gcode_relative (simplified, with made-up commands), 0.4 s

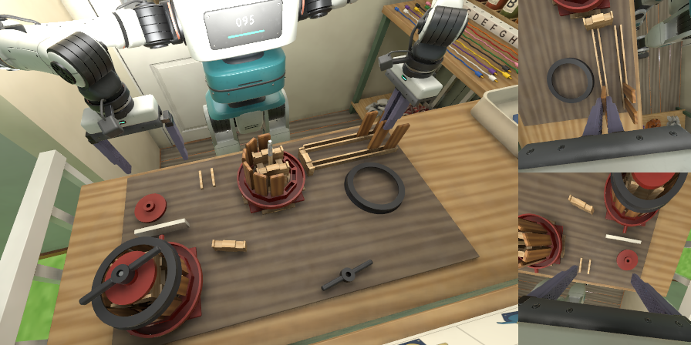R 399 -300 219, 0 0 -100, 0 -100 0, 128. L 416 335 164, 0 0 -100, -100 4 0, 10. Base. Camera 788 -119 664, -53 10 -84, 26 96 -5

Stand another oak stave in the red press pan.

T2 G91 G1 X-9.6 Y-73.2 Z56.9 A0.0 B-0.2 C-8.4 S0.0
